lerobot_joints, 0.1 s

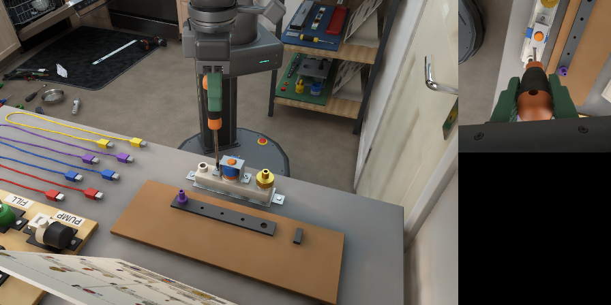R joints 17 42 68 -1 71 92, 591 -230 213, 0 -1 -100, 95 -32 0, 31. Torso joints 470. Camera 1055 -367 527, -70 24 -67, 33 94 0
{"j1.pos": 16.7, "j2.pos": 41.9, "j3.pos": 67.6, "j4.pos": -0.7, "j5.pos": 70.6, "j6.pos": 92.2, "grip.pos": 29, "t1.pos": 470.3}

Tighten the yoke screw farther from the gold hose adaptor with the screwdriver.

{"j1.pos": 16.9, "j2.pos": 41.7, "j3.pos": 67.9, "j4.pos": -0.4, "j5.pos": 70.0, "j6.pos": 64.2, "grip.pos": 20, "t1.pos": 470.3}
